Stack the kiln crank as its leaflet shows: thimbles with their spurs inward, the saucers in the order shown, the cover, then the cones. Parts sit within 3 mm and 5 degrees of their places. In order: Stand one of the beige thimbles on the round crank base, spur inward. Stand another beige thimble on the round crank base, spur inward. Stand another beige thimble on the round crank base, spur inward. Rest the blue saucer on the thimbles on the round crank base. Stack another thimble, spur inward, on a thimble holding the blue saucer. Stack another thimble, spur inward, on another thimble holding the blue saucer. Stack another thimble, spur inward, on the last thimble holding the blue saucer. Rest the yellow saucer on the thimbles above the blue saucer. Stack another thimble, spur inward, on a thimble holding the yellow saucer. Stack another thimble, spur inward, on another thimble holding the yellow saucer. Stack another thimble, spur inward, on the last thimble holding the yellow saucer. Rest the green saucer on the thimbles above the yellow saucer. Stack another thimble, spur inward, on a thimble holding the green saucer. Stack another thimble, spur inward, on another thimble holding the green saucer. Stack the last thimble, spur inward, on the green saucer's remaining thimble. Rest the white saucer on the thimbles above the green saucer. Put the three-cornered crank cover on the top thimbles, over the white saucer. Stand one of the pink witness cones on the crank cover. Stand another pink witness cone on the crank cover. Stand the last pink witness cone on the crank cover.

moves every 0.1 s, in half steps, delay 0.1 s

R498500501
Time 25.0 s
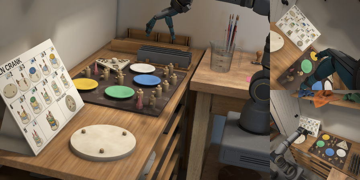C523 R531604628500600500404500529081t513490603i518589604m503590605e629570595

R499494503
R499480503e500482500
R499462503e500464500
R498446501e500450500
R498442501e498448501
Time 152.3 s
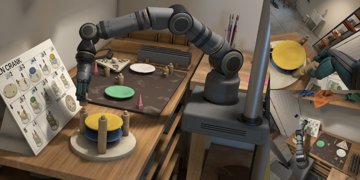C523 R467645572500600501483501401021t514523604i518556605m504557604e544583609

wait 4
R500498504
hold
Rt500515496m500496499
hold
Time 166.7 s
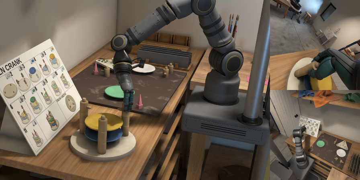C523 R503653573499600497518498402021t512523604i518556605m503556605e562566613

Rt501507499i500495499m500497499
Rt501500500i500500501m500499500
Rt500499500i500501500m500501500
Rt500499500i500502500m500502500
Rt500498500i500502499m500503500
R499500503t500498500i500503500m500503500
Rt500497500m500503500
Ri500503500
hold
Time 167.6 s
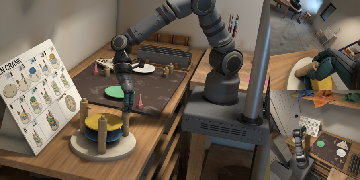C523 R503653573499600498518498402030t512518604i518561605m503561605e562566613

hold
R499480503t500496500i500504500m501504500
R498448504503502501500i500503500
R489422513505508501500t500505500i500495500m500495500
R478418530510518501500t501505500i500495500m500495500
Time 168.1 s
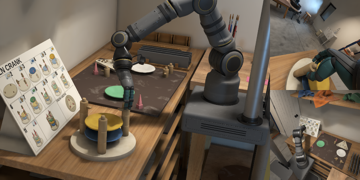C523 R503648573499600498517499402037t512515604i518564605m504564605e563565614

R465440554516530500500i500495500
R453470577523542500500t500504500i500495500m500496500
R452502594529548499500
R455526604531552497500t500503500m500499500
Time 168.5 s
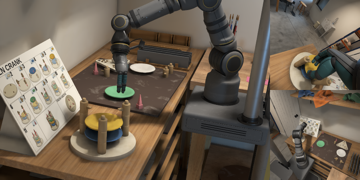C523 R497639583500600509498509400024t513521604i518557605m503558605e567563616

R462542612532552495500t500500501i500499500m500499500
R466550614531552493500t500502500i500497500m500499500
R467554616529552490500t501508498i500494498m500496499
R466556614529552487500t500501500i500501500m500499500e456528485
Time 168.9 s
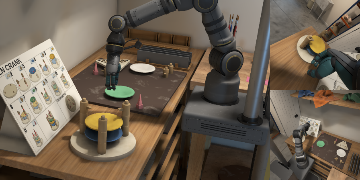C523 R490646603509596527468528410019t513523605i518554605m503556605e565564616

R465556617528552485500
R465554617527552483500
R465554617525552483500
R466556618523552479500t500499500
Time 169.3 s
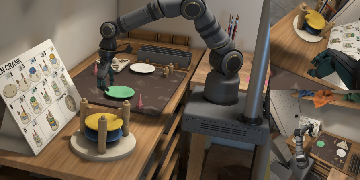C523 R484657627532587537443549433019t513524605i518556605m503555605e552573614

R464556615522550478500
R467554611519548477500
R473546594516542481500
R483532569511530487500
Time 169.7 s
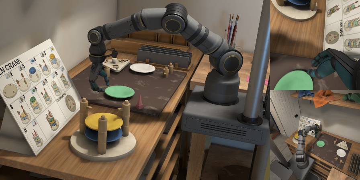C523 R479666646554577533435564459020t513523605i518556605m503555605e539588619

R490518541506518494500
R496508521
hold
R501500502500500500500
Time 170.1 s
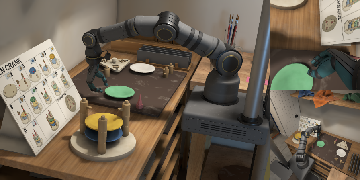C523 R478668651559574531434567466020t513523605i518556605m503555605e536593622

R500498500
hold
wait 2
R499514503
R499528503
